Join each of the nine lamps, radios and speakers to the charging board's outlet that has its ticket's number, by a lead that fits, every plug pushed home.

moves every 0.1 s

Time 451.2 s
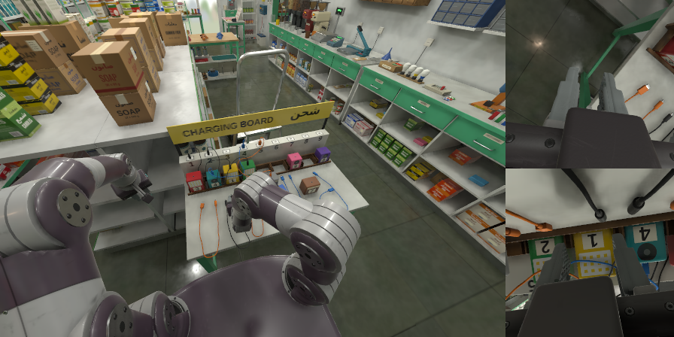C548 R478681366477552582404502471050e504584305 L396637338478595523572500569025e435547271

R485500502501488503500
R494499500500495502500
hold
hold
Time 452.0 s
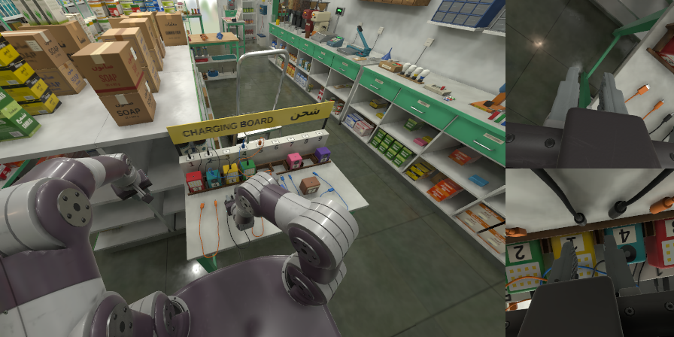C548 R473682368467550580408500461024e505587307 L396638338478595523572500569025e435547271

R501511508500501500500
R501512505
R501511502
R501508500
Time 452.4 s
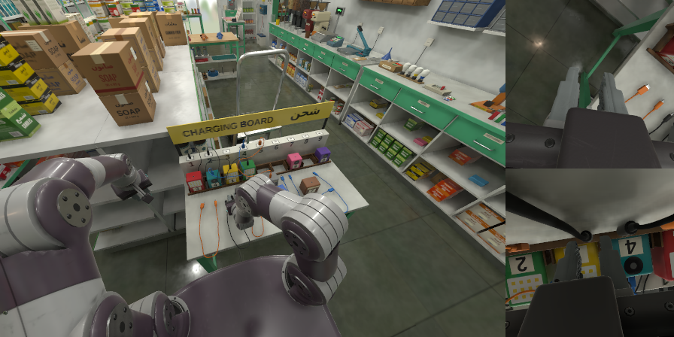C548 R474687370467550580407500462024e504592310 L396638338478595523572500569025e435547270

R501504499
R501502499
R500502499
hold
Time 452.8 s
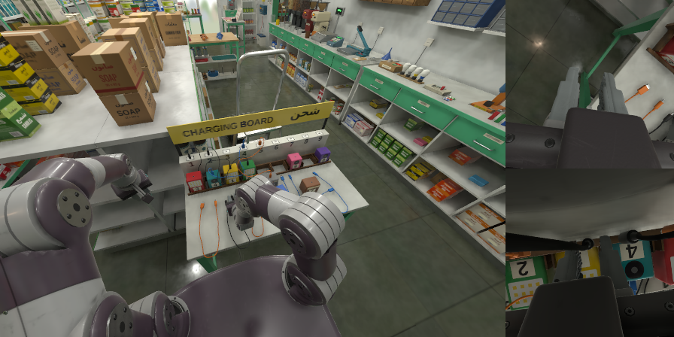C548 R474689371467550580407500462023e504594310 L396638338478595523572500569025e435547271

hold
hold
R501502500500500500477
hold
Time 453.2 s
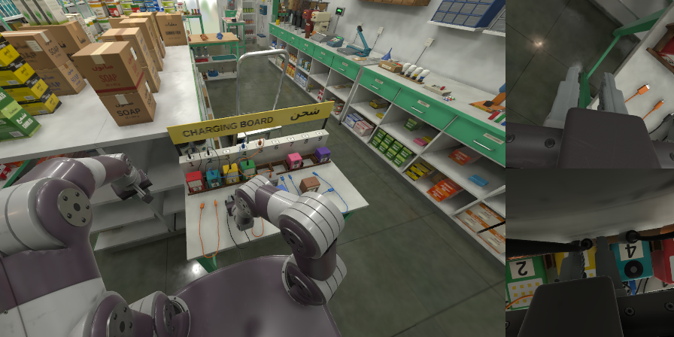C548 R473689371467549581407500462011e504594310 L396638338478595523572500569025e435547271

R501502500
hold
hold
hold
R503496497
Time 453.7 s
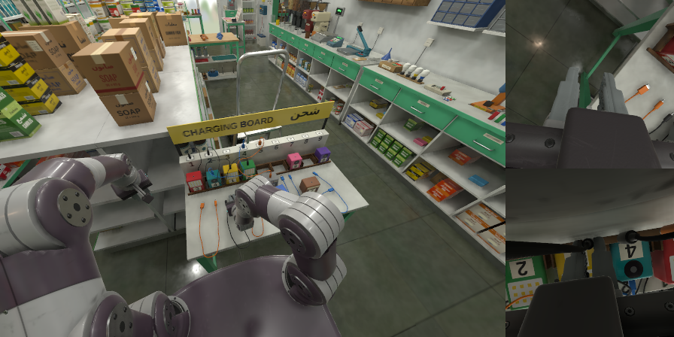C548 R473689371467549581407500462011e504594310 L396638338478595523572500569025e435547271

R505489493499501499500 L501499500500500500525
R510479489500503500500 L501499499499501501500
R517473487499507502500 L502500499498503502500
R531471490497517505500 L504504500494510505500
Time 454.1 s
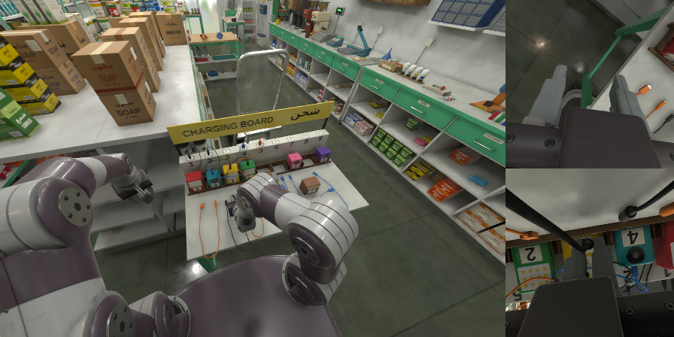C548 R478682366471550581406499467011e506586306 L397638338477595522573502568050e435547271

R546473496496529507500 L506509502488518508500
R559477503494540511500 L508515505482528513500
R565483507493548515500 L509519506478536517500
R563485507493553518500 L511521506475541520500
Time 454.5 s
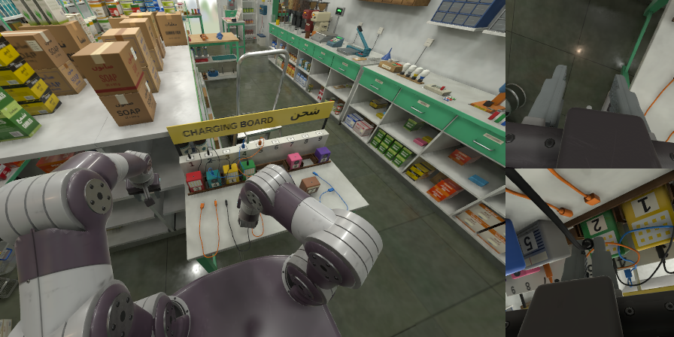C548 R500672367506556583404481519011e511574303 L399644339466594509590529531050e436551280

R556487504494554521500 L512522506475543522500
R546488500495553523500 L514523505476544523500
R536488497496552524500 L518523505478545523500
R525488494497551525500 L523524506479546523500
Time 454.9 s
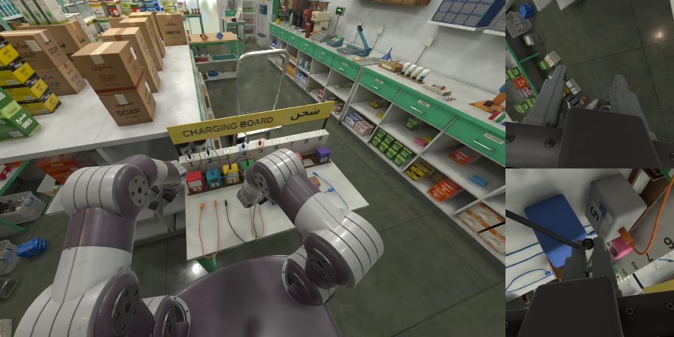C548 R520667368540571558455460580011e515565306 L405654342441581507571556457050e444559289

R515489492499550526500 L528524508480546523500
R506490490501550528500 L536524509481547523500
R499491488502550528500 L543524511483548523500
R494493485503549529500 L551524513485549524500
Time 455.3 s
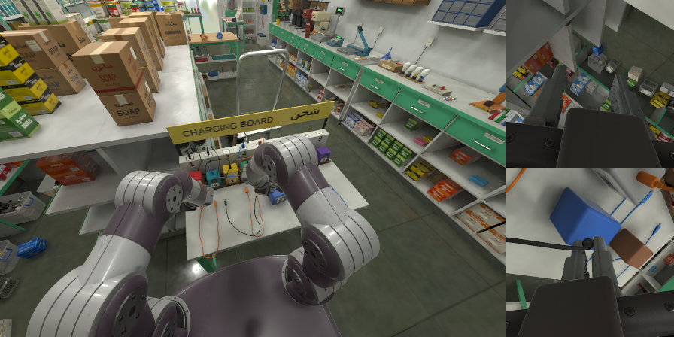C548 R524663364541586532525456586011e519558308 L417663346430565528514551415050e455568292

R491494483504549529500 L557525515486549523500
R489496482505548529500e509491497 L564524516488549522500e527529498
R489498482506546528500 L568523518490549521500
R491498485506541524500 L567522518492547519500
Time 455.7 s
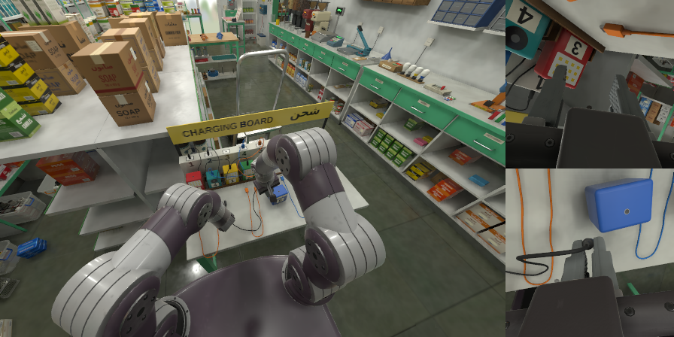C548 R520662358518597516588477541011e525553305 L442674353444552564438525425050e467581293

R494498488505533519500e507496494 L561519517493542516500e510521496
R496499492504522513500e504495498 L546514513495533512500e502517493
R498500495502512507500e503496500 L530509508497523507500e497511493
R499500497501505503500 L514504503499512503500
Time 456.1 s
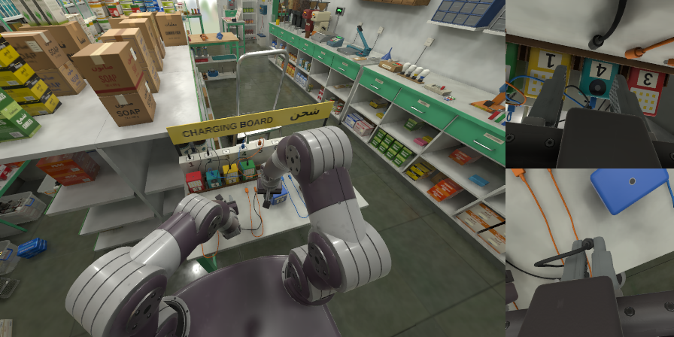C548 R518662354501598519600499498011e528550303 L466682361475550583404500471050e470588291

L504500500
hold
hold
hold
hold
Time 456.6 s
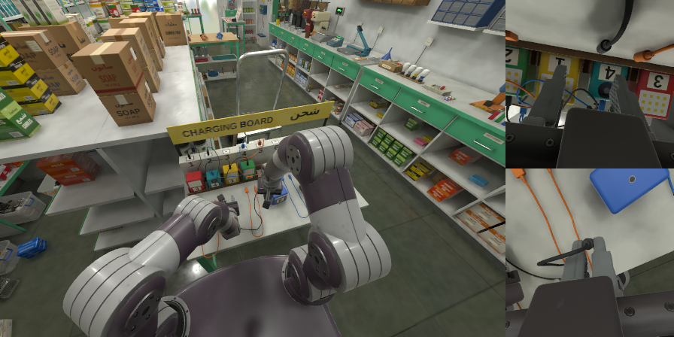C548 R518662353500598520600500497011e528550302 L467682361478550584403500475050e470589291

R499498498 L499499500
R498498498
hold
hold
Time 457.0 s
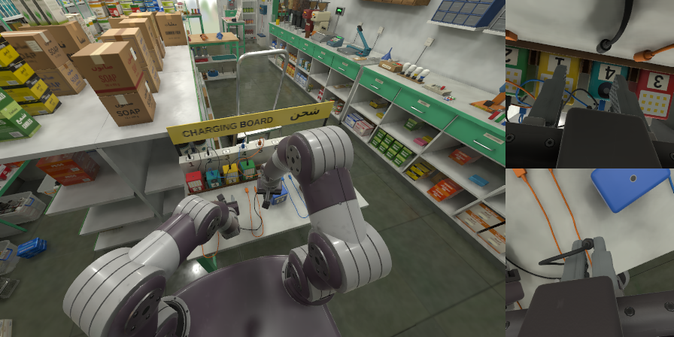C548 R517662353500598520600500497011e528549302 L467682361478550584403500475050e470589291

hold
L498501499500500500474
Re500500501 L497504498500501500500e495505497
Re500500502 L495509497e493510496
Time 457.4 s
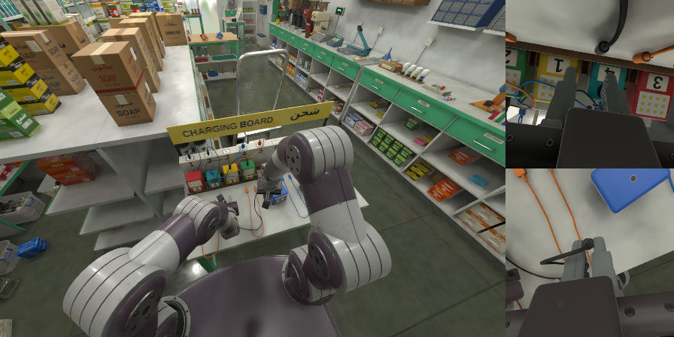C548 R517662353500598520600500497011e528549302 L466683361478550584403500475024e469589291

L494512497500501499500
L496512498
L498510498500501500500
L499507498
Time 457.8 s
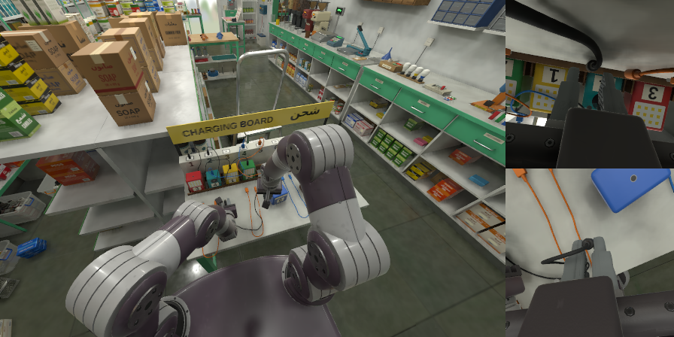C548 R517661353500598520600500497011e528549302 L465688361480550584403500476024e468594291

L500504499
L500503499
L500502499
hold
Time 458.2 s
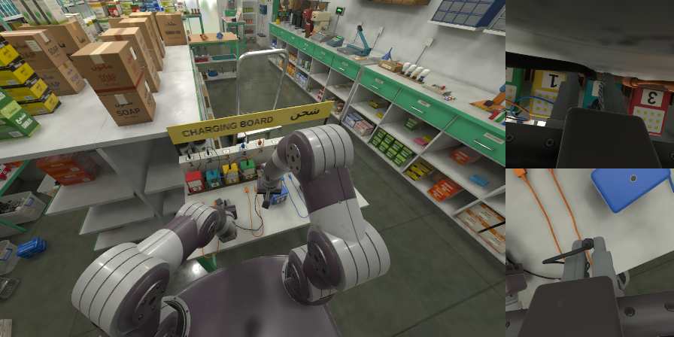C548 R517661353500598520600500497011e528549302 L465690361480550584403500477024e468595291

L500500499
L500500499500500500475
hold
hold
